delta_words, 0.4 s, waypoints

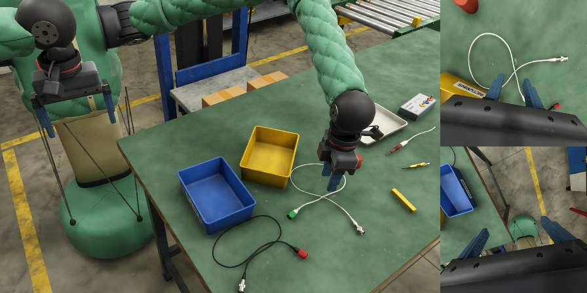R -283 420 538, 0 100 0, -92 0 -40, 110. L 275 613 560, -1 100 0, 1 0 -100, 40. Camera 680, 0 67 74, 100 0 0

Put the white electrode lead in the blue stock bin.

R right 0 tipaway 0 L left 3 down 58 near 6 tipaway 0
